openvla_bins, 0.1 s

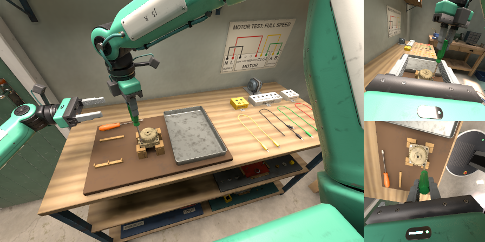R -161 -36 492, -1 73 68, 60 55 -58, 21. L -291 -49 529, 97 -18 18, 26 66 -71, 75. Base. Camera 582, 0 -73 -68

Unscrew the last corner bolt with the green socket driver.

128 130 129 128 128 128 0 128 128 128 128 128 128 175 128 128 128
